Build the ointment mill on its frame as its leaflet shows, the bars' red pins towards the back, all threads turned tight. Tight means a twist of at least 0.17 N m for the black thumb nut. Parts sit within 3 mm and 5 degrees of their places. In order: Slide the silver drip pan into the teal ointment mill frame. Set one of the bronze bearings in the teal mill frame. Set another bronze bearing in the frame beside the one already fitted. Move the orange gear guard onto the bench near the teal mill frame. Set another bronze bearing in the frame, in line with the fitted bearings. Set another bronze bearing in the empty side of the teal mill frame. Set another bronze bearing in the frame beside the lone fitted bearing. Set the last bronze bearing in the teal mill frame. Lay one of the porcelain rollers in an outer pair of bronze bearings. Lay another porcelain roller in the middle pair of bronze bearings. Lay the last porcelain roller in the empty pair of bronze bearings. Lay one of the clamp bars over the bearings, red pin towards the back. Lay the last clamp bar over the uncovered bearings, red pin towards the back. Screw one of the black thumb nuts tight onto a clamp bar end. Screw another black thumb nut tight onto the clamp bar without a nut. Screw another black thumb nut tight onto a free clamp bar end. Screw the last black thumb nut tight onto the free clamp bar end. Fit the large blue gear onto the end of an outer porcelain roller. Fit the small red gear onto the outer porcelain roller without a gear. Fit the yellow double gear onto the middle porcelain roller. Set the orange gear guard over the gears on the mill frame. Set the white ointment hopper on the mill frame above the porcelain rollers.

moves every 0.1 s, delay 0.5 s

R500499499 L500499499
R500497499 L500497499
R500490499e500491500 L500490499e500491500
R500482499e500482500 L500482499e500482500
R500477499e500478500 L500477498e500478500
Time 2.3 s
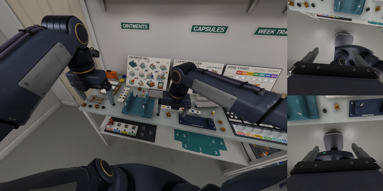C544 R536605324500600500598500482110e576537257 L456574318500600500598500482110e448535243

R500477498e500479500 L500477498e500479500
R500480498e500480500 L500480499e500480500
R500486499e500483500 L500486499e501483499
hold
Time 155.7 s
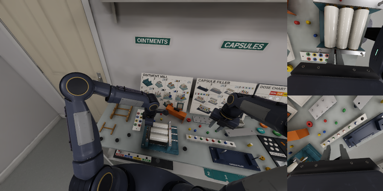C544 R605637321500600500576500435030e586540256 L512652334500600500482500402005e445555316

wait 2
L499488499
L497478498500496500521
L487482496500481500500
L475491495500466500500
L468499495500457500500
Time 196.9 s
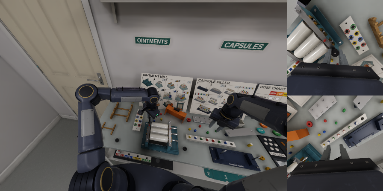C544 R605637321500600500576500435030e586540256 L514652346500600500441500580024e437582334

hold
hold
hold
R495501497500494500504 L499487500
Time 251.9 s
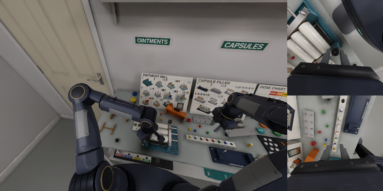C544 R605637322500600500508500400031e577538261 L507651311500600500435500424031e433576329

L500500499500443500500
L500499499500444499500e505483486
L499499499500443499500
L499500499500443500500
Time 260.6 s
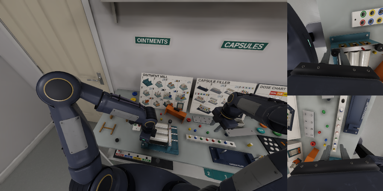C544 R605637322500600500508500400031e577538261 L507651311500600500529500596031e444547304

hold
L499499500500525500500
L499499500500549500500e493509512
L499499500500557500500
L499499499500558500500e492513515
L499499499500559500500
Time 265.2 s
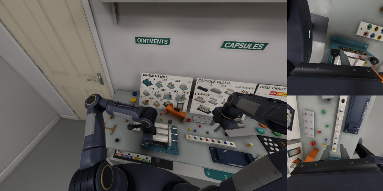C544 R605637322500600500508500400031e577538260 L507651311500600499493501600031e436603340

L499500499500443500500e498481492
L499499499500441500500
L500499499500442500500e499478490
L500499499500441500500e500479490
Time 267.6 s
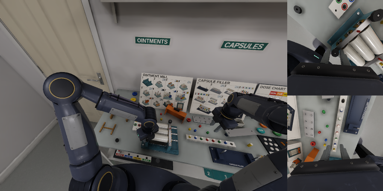C544 R605637322500600500508500400031e577538260 L507651311500600499575501567031e442550308

hold
hold
hold
hold
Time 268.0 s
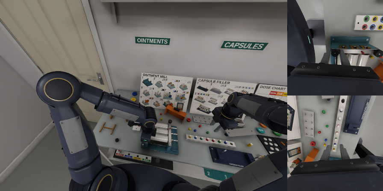C544 R605637322500600500508500400031e577538261 L507651311501600500521500598027e443547304

L500500500501525500500
L500500500501549500500e494509513
L500500499500558500500
L499500499500559500500
L499500499500558500500e492514516
L499500499500559500500
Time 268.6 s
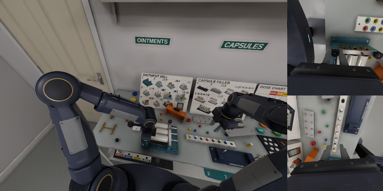C544 R605637322500600500508500400031e577538261 L507651311500600500534500594024e443547305

L499500499500558500500e492517517
L499500499500557500500
L499500499500558500500e492519517
L498500499500558500500
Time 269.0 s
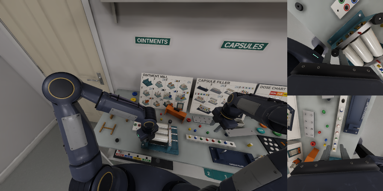C544 R605637322500600500508500400031e577538261 L507651311500600500590500544024e441551309

L498500499500557500500e493520516
L498500499500558500500
L498500499500559500500e494522516
L498500500500559500500
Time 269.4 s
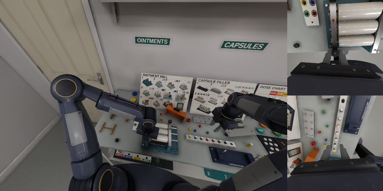C544 R605637322500600500508500400031e577538260 L507651311500600500591500458024e437558316

L498500500500557500500e495523514
L498500500500557500500
L498500500500558500500e497524513
L498500500500558500500
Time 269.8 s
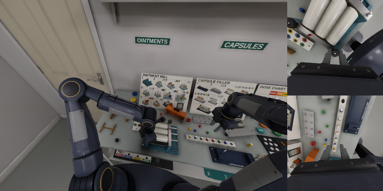C544 R605637322500600500508500400031e577538260 L507651311500600500526500403024e435566323

L498500501501558500500e500523511
L498500501501559500500
L498500501501558500500e500524510
L498500501501557500500
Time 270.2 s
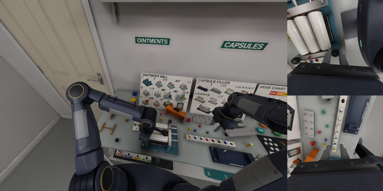C544 R605637322500600500508500400031e577538261 L507651311500600500443500418024e433576330

L499500501501558500500e502521508
L499500501500558500500
L499500501500558500500e502522507
L499500501500558499500
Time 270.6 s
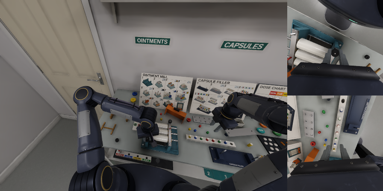C544 R605637322500600500508500400031e577538261 L507651311500600500400500492024e433586335

L499500501500558499500e503521505
L499500500501554500510
L500500500501534500507e504511503
L500500500500513500500
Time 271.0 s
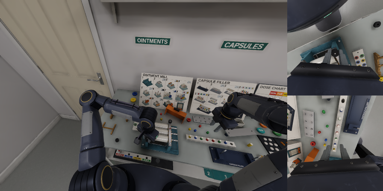C544 R605637322500600500508500400031e577538261 L507651311500600499430500571024e434595338

hold
hold
hold
hold
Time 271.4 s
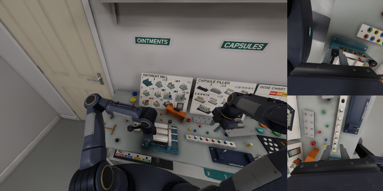C544 R605637322500600500508500400031e577538261 L507652311500600500502500600024e435604340

hold
L499499499500476500500
L499499499500452500500e495485496
L499500499500444500500
L500500499500443500500e496482495
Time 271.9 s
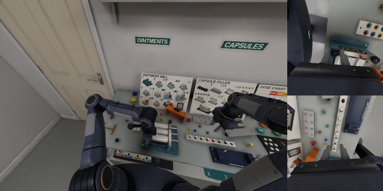C544 R605637322500600500508500400031e577538260 L507652311500600500507500600031e436605341

L500499499501442500500
L500499499501443500500e497481494
L499499499500444500500
L499500499500443500500e497481493
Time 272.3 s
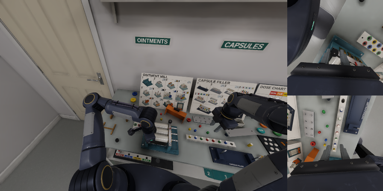C544 R605637322500600500508500400031e577538260 L507651311500600499453501588031e434599339

L499499499500442500500
L500499499500442499500e498480491
L500499499500443499500
L499500499500449500469e501481491
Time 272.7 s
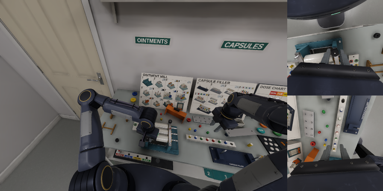C544 R605637322500600500508500400031e577538260 L507651311500600500405500532031e434593337

L499500499500468500500
hold
hold
L500499499500500500500
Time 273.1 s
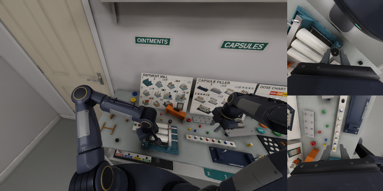C544 R605637322500600500508500400031e577538260 L507651311501600500415501447031e433584333

hold
hold
hold
L500499499500522500500
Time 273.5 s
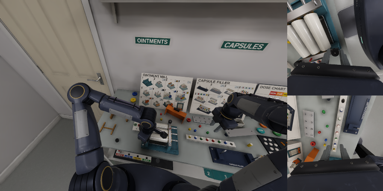C544 R605637322500600500508500400031e577538261 L507652311500600500442500419024e433578330

L500499499500545500500e500519509
L500499499500552500500
L500499499500550500500e501521510
L499499499500539500500
L499499499501526500500
L499500498501519500500
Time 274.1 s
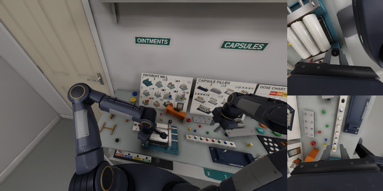C544 R605637322500600500508500400031e577538261 L507652311500600500432500427024e433579331

L499500498500518500500e500509503
L499500498499518500500
L499500498500518500500
L498500499500516500500
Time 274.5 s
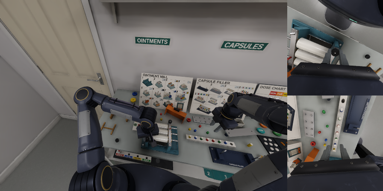C544 R605637322500600500508500400031e577538260 L507652311500600500401500488024e433588335

L498500499500513500500
L498500499500512500500e501507502
L498500499500512500500
L498500499500511500500
